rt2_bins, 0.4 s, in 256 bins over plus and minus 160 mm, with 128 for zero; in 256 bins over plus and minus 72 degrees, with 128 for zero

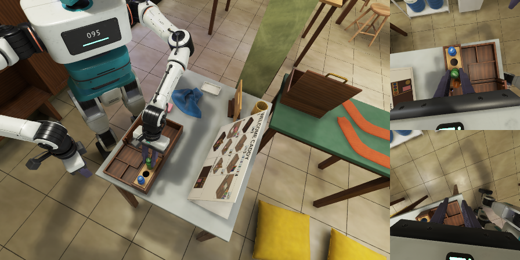R 479 -260 153, 0 0 -100, -100 -1 0, 42. L 571 -44 112, 13 -23 -96, -87 -50 0, 27. Base. Camera 897 -152 935, -36 37 -86, 59 80 10

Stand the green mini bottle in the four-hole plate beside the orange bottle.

0 128 128 128 128 128 128 172 128 128 120 128 128 128 210 128 128 128
